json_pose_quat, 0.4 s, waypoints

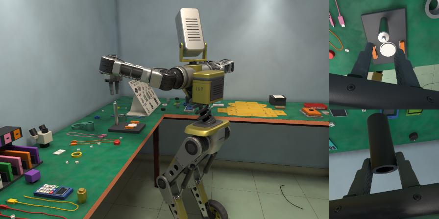R 463 -573 217, 41 -46 -79, 76 65 1, 37. L 485 229 243, 0 0 -100, 14 -99 0, 35. Base. Camera -784 1147 540, 65 -71 -26, -74 -67 -1
{"right": {"position": [0.463, -0.573, 0.217], "rotation": [0.298, 0.396, 0.858, -0.133], "gripper": 0.037}, "left": {"position": [0.485, 0.229, 0.243], "rotation": [0.000, 0.997, 0.072, 0.000], "gripper": 0.035}, "base": [0.000, 0.000, 0.000]}

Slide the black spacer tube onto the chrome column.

{"right": {"position": [0.412, -0.436, 0.285], "rotation": [0.295, 0.396, 0.859, -0.133], "gripper": 0.000}, "left": {"position": [0.486, 0.229, 0.244], "rotation": [0.000, 0.997, 0.075, 0.001]}}
